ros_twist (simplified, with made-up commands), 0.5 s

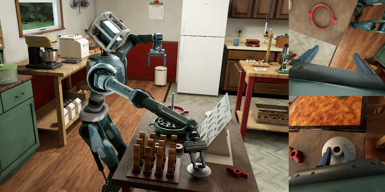R 589 -597 58, 18 -73 -66, -97 -23 -1, 36. L 361 289 342, 0 0 -100, -100 0 0, 110. Base. Camera 373 -1694 799, -5 94 -34, 100 6 2

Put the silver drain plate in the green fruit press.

right_twist: {linear: {x: -0.037, y: 0.147, z: 0.191}, angular: {x: 0.01, y: 0.00, z: 0.28}}
right_gripper: {position: 0.026}
left_twist: {linear: {x: 0.000, y: 0.000, z: 0.000}, angular: {x: 0.00, y: 0.00, z: 0.00}}
left_gripper: {position: 0.110}
cmd_vel: {linear: {x: 0.000, y: 0.000}, angular: {z: 0.000}}
